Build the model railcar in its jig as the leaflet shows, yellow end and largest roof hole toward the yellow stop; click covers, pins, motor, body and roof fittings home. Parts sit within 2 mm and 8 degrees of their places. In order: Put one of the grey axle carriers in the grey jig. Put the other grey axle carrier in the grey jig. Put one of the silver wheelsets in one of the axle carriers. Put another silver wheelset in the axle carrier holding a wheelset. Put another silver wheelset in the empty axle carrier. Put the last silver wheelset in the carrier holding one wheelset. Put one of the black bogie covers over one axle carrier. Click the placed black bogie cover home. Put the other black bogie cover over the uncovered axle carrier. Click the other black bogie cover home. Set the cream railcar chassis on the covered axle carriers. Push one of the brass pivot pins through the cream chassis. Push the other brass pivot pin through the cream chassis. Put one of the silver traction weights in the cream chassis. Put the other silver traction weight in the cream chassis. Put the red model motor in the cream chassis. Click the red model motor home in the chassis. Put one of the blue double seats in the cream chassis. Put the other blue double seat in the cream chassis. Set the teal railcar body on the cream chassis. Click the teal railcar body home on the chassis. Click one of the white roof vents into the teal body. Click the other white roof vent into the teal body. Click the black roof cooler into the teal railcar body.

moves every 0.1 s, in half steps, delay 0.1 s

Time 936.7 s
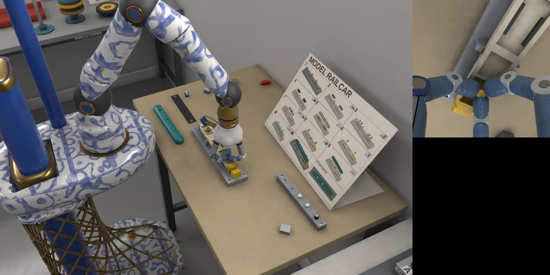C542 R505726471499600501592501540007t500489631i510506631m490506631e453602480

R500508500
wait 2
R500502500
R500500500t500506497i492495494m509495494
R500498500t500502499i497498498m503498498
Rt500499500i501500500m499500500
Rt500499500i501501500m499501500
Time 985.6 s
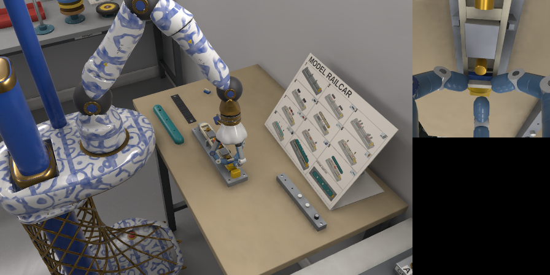C542 R509725464502598479600496495023t500477633i517510633m486508630e455603491

Rt500498500i501501500m499501500
Rt500498500i502501500m498501500
Rt500497500i503501500m497502500
Ri503502500m497502500
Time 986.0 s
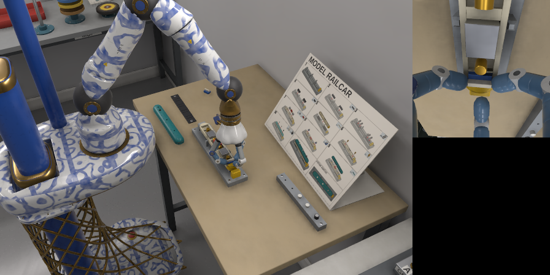C542 R509725464502598480600496495026t500475633i518511633m486509630e455603491

Rt500499500
Ri502501500
Rt500501500i502501500
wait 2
R500482500
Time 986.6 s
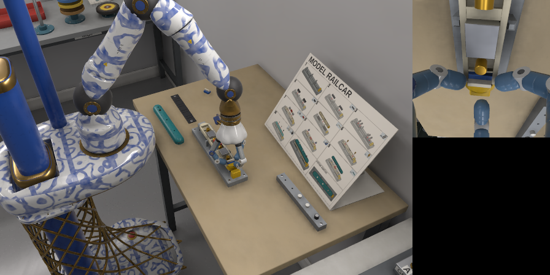C542 R509725464502598479600496495032t500473633i521513632m483511630e455603491

R497464504500496500500t500498500i502501501m499501500
R495452521499484503500t500499500i502501500m496502501
R492450541499472510500i501500500m495502502
R490456560499458514500t500501500
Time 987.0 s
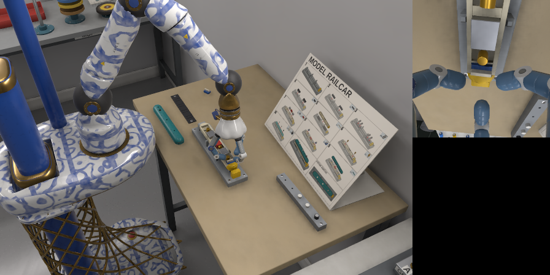C542 R508719466503598480600497500034t500473633i523514633m482511631e450600491

R485464574500446516500
R484474579500440516500
R484480579501440518500
R485484581501440518500
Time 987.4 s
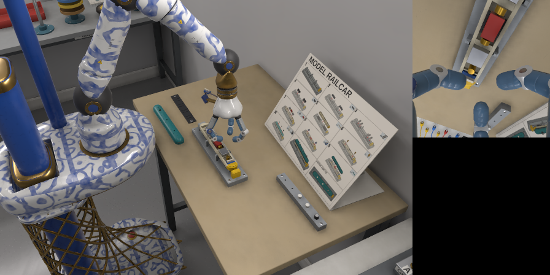C542 R506711480500598479593507536036t500473633i523513633m478513632e443597493

R485488581502440517500
R483492582502438517500
R483494582502438517500
R485496581503440519500
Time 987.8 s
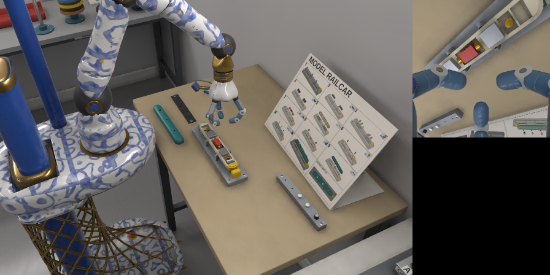C542 R502708497498598480567516572036t500473633i523513633m478513632e442596496

R485498581505440518500
R485500581504440516500
R483500582504438516500
R483504582505438518500
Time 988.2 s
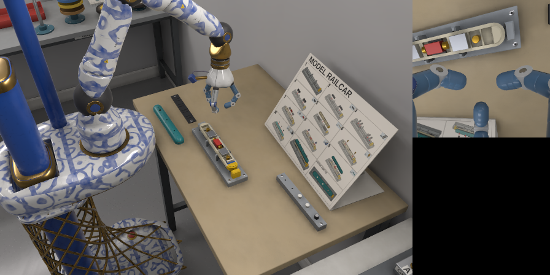C542 R499707514494598481527520594036t500473633i523513633m478513632e444598499

R485506581507440517500
R485508581506440515500
R483508582506440515500
R482512580509440516500
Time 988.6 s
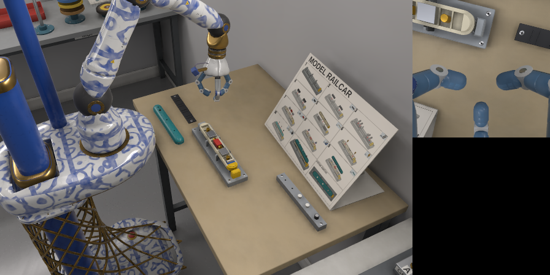C542 R496708532491598481481517597036t500473633i523513633m478513632e448601504

R482514580509440516500
R484518579509440516500
R484520579508440514500
R484526579509440513500
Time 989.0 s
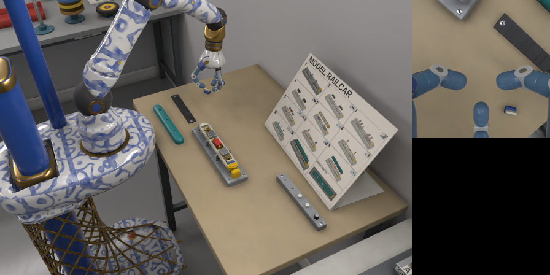C542 R493711549488598482440507580036t500473633i523513633m478513632e454606510

R484530579510440515500
R485538577510442515500
R485546572509446513500
R487554560507456510500
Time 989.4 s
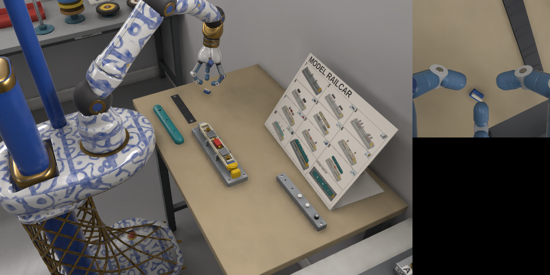C542 R490717565485597482412495547036t500473633i523513633m478513632e461616517

R490558544507468508500
R495548525505482504500
R499534510504492500500
R499518503
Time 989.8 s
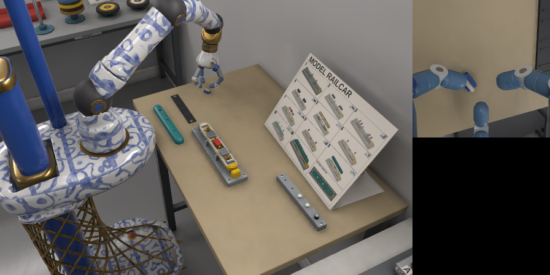C542 R488728575483597482404487523036t500473633i523513633m478513632e466626524

hold
hold
hold
hold
hold
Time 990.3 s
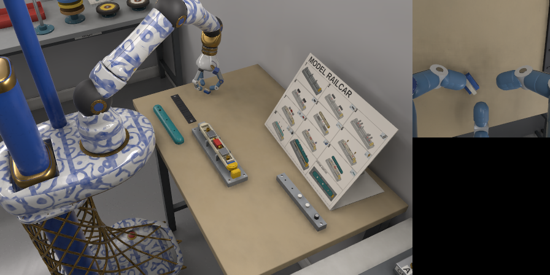C542 R488731575484597483403488522036t500473633i523513633m478513632e467627525

R501498497
hold
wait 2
R498508501498498501500
R498518501
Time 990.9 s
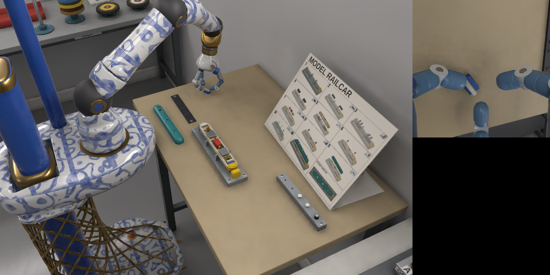C542 R488730575484597483403488522036t500473633i523513633m478513632e467626524

R500522500
R502518499
R500514500
R500510500
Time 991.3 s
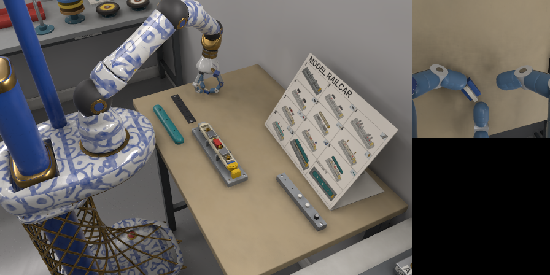C542 R488734575483597482403487521036t500473633i523513633m478513632e468629526

R500506500
hold
hold
Rt500504500i497498500m502499501
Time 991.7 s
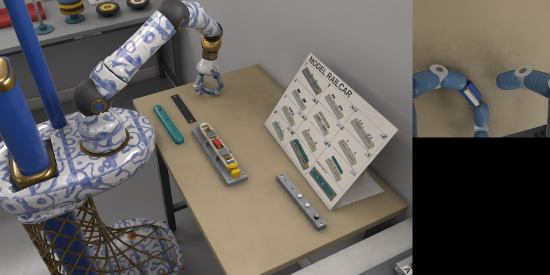C542 R488736575484597483403487521036t500473633i523513633m478513632e468630526

Rt500506500i493496500m507496501
Ri496497500m504498500
Rt500504500i495497500m505497500
Rt500499500i498499500m501499499
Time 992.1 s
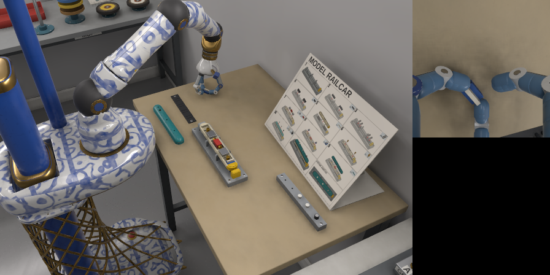C542 R488736575484597483403487521027t500478633i518510633m482511634e468630526

Rt500501498i497499498m504497497
Ri497499498m505496497
Rt500503498i497498498
hold
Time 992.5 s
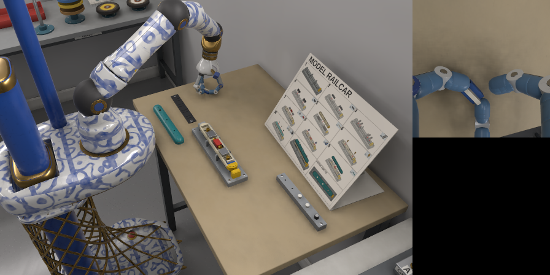C542 R488736575484597483403487521024t500477633i515509631m483511633e468630526

hold
R501480497m503495498
R501458493500506500500
R501440477502522499500
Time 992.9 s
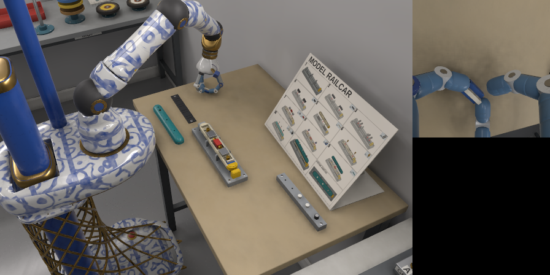C542 R488733575484597483403488522022t500477633i513508631m484511633e468629526

R501434461500538500500
R501440443500552500500
R500452434500560500500
R502462428501566502500
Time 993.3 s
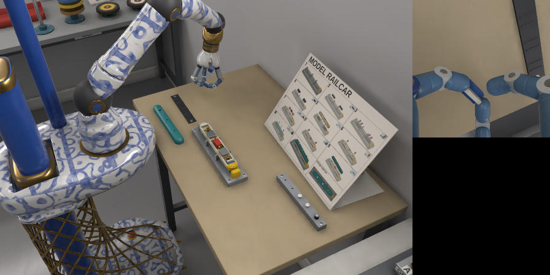C542 R488721566481597489414488549022t500477633i513508631m484511633e464618517

R503470426499568503500m502494498
R503478426499568503500
R501484427499568503500
R501486427501568502500
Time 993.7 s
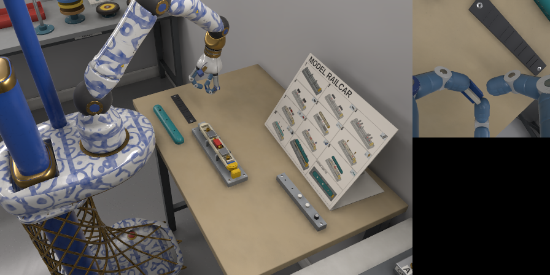C542 R488715551477597500447488584023t500477633i513508631m483511633e458608505

R503490426500568500500
R500494425498568501500
R500498425499568503500
R500500425501568502500
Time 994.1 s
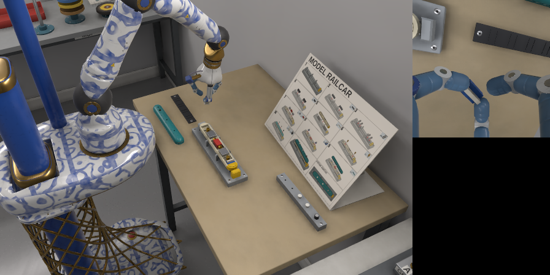C542 R487714536479597510494488599023t500477633i513508631m483511634e450601496

R500504425500568500500
R499510428500568500500
R500516429500564500500
R500520436498556501500
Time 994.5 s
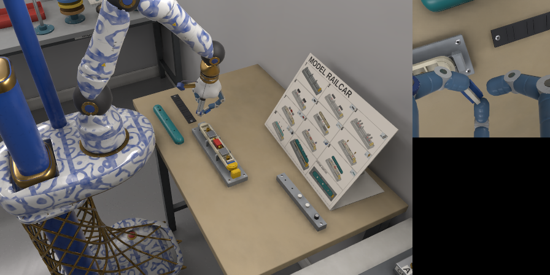C542 R487715521487597520542487590023t500477633i513508631m483510634e443596490

R497524449498546501500
R499524469500530500500
R499522482500516500500
R501514493
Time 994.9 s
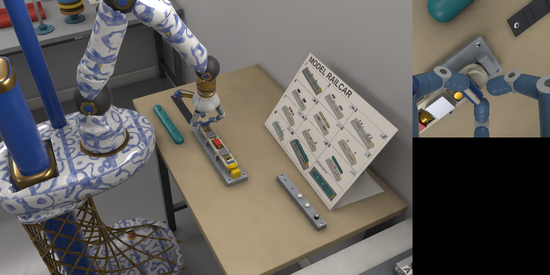C542 R487720512493597523566488574023t500477633i513508631m483510634e442596487

hold
hold
hold
R501498502500498500500
R500500504
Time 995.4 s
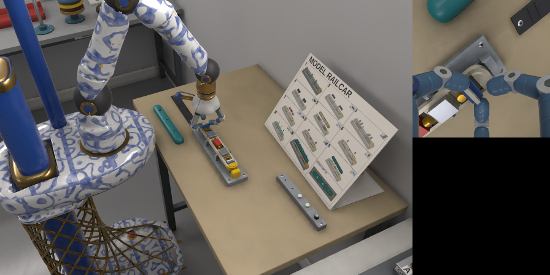C542 R487721512493597523567488573023t500477633i513508631m483510634e443596486

R500502504501498502500
R501506502
R502506499
R500506500
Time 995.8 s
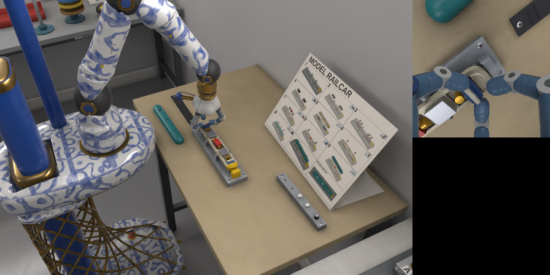C542 R488722512492597523566488574023t500477633i513508631m483510634e444597486

R498504501
R499502503
R499502503
R498504501
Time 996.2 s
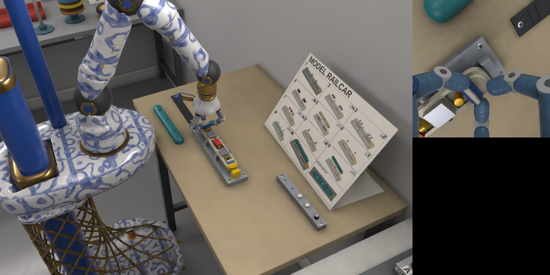C542 R487723513492597523566488574023t500477633i513508631m483510634e445597486

R499506498
hold
R502502499
R500502500
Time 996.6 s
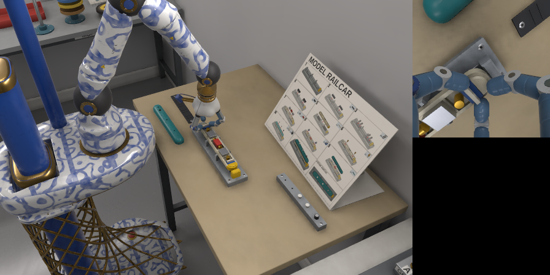C542 R487724513492597523566488574023t500477633i513508631m483510634e446598486

hold
hold
Rt500503499m502496498
Rt500501500m501499499
Rt500499500m499500500
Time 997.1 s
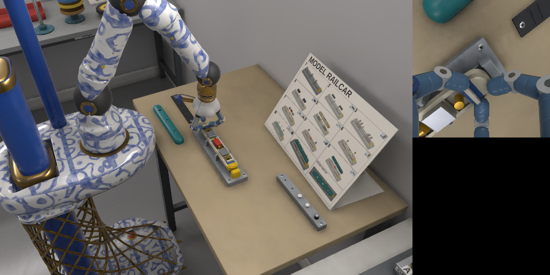C542 R487724513492597523566488574023t500477633i513508631m483510634e446598486

Rt500498500i501501500m499501500
Rt500498500i502501500m498501500
Rt500497500i503502500m498501500
Ri505503501m496502500
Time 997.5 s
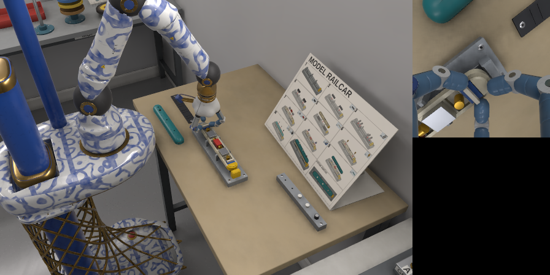C542 R487724513492597523566488574026t500475633i514508631m482511634e446598486

Rt500500499i506503501m497501499
Ri505503501
Ri503502501
Rt500501500
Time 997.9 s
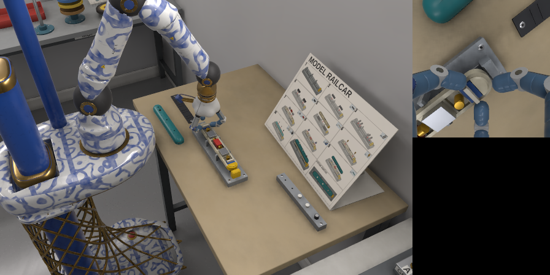C542 R487724513492597523566488574033t500474633i520511632m478513633e446598486

hold
hold
R500488500
R500476500t500497500i503502500m498501500
R500472500t500492501i508504502m493504501
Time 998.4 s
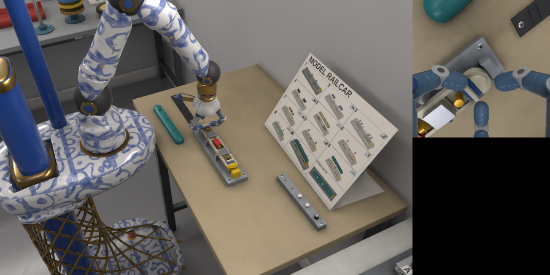C542 R487723513492597523566488574034t500475633i521512632m478513633e445597486

R500474500t500489505i510506505m491505505
R500484500t500492505i508504505
hold
Rm498501501
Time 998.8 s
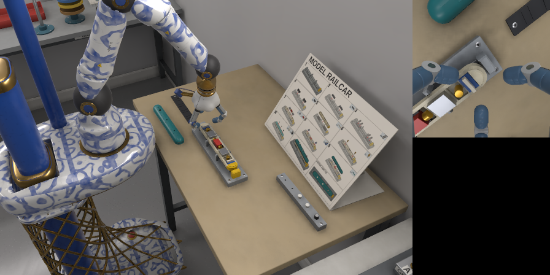C542 R487718513492597523566488574055t500464637i531518637m470517637e441595487

hold
B500499500
B500492500
B500481500
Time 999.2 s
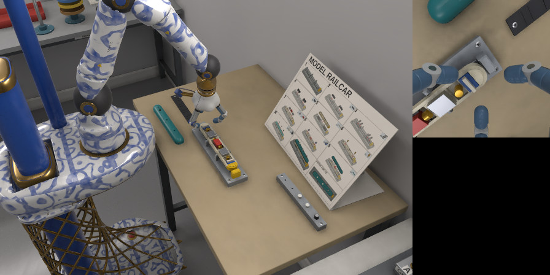C542 R487718512492597523566488574056t500464638i532518638m469518638e442595486

B500469500
R503498496500500500500 B500460501
B500455501
B499455500
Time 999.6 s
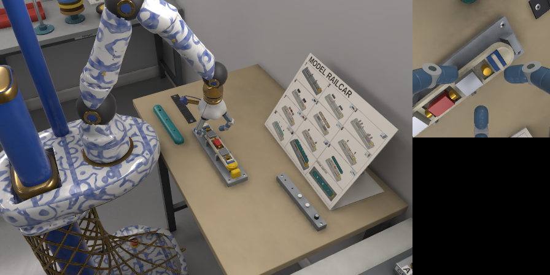C542 R493718500492597523566488574056t500464638i532518638m469518638e446595476

B499461500
R498500501 B500471500
B500483500
hold
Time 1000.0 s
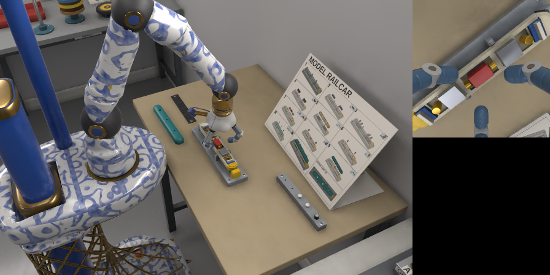C542 R499718486492597523566488574057t500464638i532518638m469518638e452595461

hold
hold
hold
hold
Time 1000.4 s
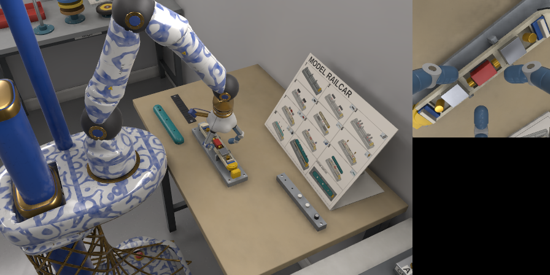C542 R499718486492597523566488574057t500464638i532518638m469518638e453595460

hold
R496488505499492498500
R490474510500484496500
R476468520500466491500
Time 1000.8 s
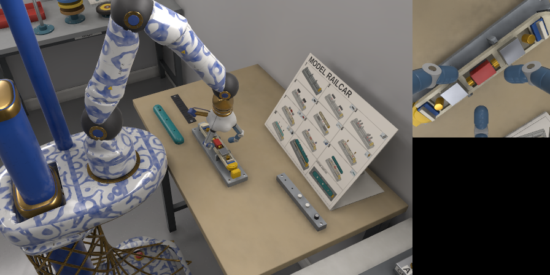C542 R499717486492597522563488576057t500464638i532518638m469518638e452595460

R469472526501450488500
R462478534500438487500
R457482539499434485500
R455486538499432485500
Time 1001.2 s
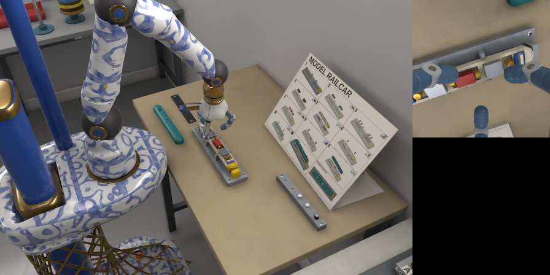C542 R492711492493598519530484594057t500464638i532518638m469518638e444592461

R457490537498430488500
R456494540498430488500
R456498540498430488500
R455500538499430489500
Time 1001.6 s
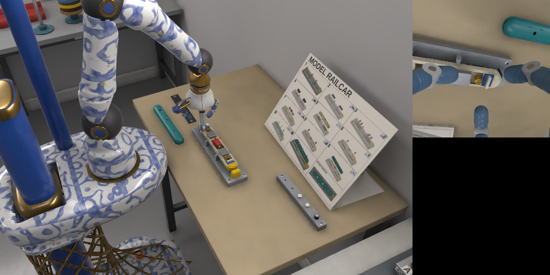C542 R484710499495599515485485598057t500464638i532518638m469518638e436590463

R457500537497430490500
R456502540497430490500
R454506541498428492500
R456508540498430492500
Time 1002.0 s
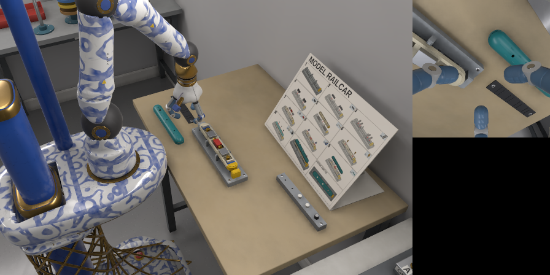C542 R473710508497599510433490573057t500464638i532518638m469518638e432590465

R457510537496430493500
R455512538496430493500
R456516540497430495500
R456520540497430495500
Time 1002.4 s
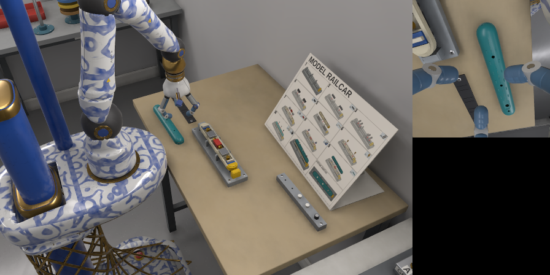C542 R464713516498600506405496530057t500464638i532518638m469518638e433590468

R455526538495430496500
R457534537495432496500
R460540535496436497500
R466546530497446499500
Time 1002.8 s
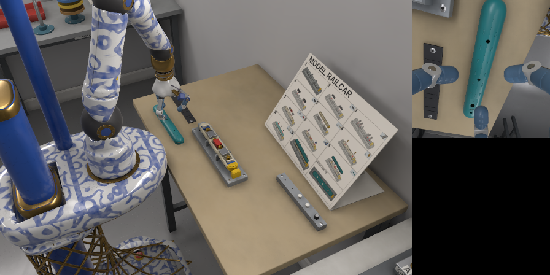C542 R455719524499600501402499480057t500464638i532518638m468518638e440592474

R473550521497460499500
R483544511499478498500
R493532504500490500500
R497516499
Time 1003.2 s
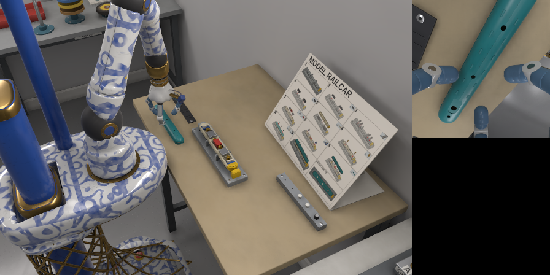C542 R451728528500600499410499456057t500464638i532518638m468518638e448597484

hold
hold
hold
R502508499
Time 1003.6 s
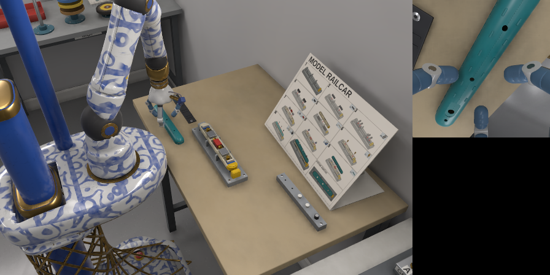C542 R451730528499600499410499456057t500464638i532518638m468518638e449598485

R502518499
R502524499
R502526499
R500522500
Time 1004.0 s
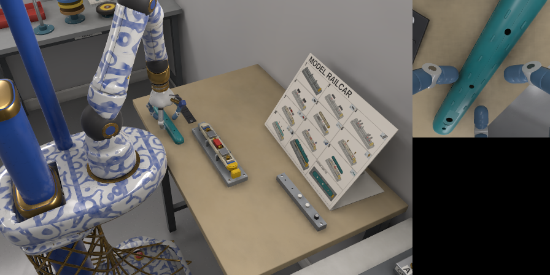C542 R451733528499600499410499456057t500464638i532518638m468518638e451600488

R500516500t500502498i497499497m503499497
R500510500t500506495i495498495m504498495
R500508500m504498496
R500506500t500501500i496498498m504498498
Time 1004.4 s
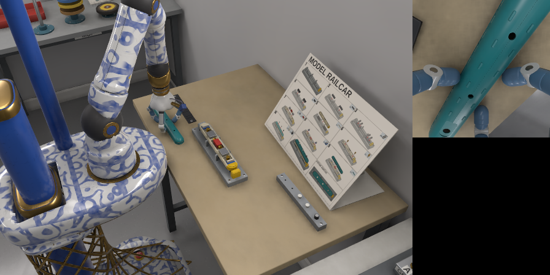C542 R451737528499600499410499456049t500467635i528516634m472517634e452602491

Rt500497503i500499500m500499500
Rt500500502i498498499m503498499
R500502500t500503500i496497498m505497498
hold
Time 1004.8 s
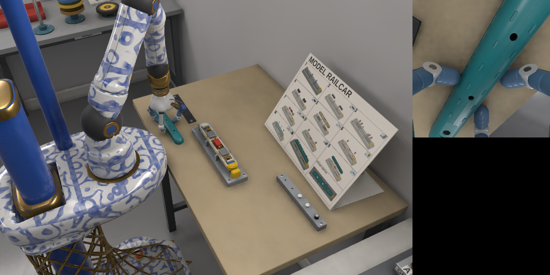C542 R451737528500600499410499456047t500466636i526515633m474516633e452602492

R500502500500500500500t500505497i494496497m506496497
Rt500506496
hold
Ri497496499m502496499
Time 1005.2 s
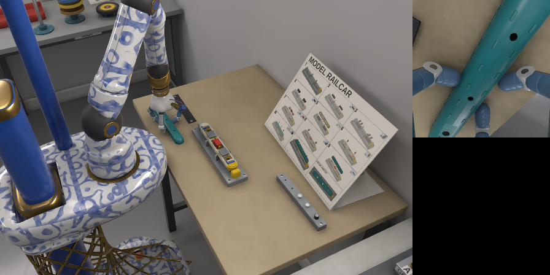C542 R451738528500600499410499456042t500467634i523515631m477515631e452602492

hold
hold
R502480499500502500500
R504460495500508500500
